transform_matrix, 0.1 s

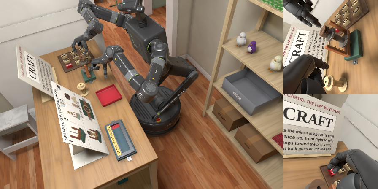R 492 -104 1032, 27 3 -96, 70 -69 17, 54, tips 15 14 124, 24 82 125, 6 83 125, -10 40 65, -22 39 59. L 452 96 975, 36 7 -93, -43 90 -10, 72, tips 15 12 123, 15 -106 124, 6 -44 74, -10 -40 66, -21 -39 60. Base. Camera 631 1116 1852, -27 -60 -75, -87 49 -8
right matrix: 0.658 0.703 0.271 0.492 0.723 -0.690 0.034 -0.104 0.211 0.174 -0.962 1.032; gripper: 0.054; thumb: 0.015 0.014 0.124; index: 0.024 0.082 0.125; middle: 0.006 0.083 0.125; ring: -0.010 0.040 0.065; little: -0.022 0.039 0.059
left matrix: -0.825 -0.434 0.361 0.452 -0.439 0.896 0.073 0.096 -0.355 -0.098 -0.930 0.975; gripper: 0.072; thumb: 0.015 0.012 0.123; index: 0.015 -0.106 0.124; middle: 0.006 -0.044 0.074; ring: -0.010 -0.040 0.066; little: -0.021 -0.039 0.060
base: 0.000 0.000 0.000

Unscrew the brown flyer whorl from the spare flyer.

right matrix: 0.859 0.471 0.201 0.492 0.483 -0.876 -0.011 -0.101 0.171 0.106 -0.980 1.027; gripper: 0.053; thumb: 0.015 0.013 0.124; index: 0.024 0.080 0.125; middle: 0.006 0.081 0.125; ring: -0.010 0.040 0.066; little: -0.021 0.039 0.059
left matrix: -0.825 -0.434 0.362 0.452 -0.439 0.896 0.073 0.097 -0.356 -0.098 -0.929 0.976; index: 0.016 -0.106 0.124; little: -0.021 -0.039 0.059
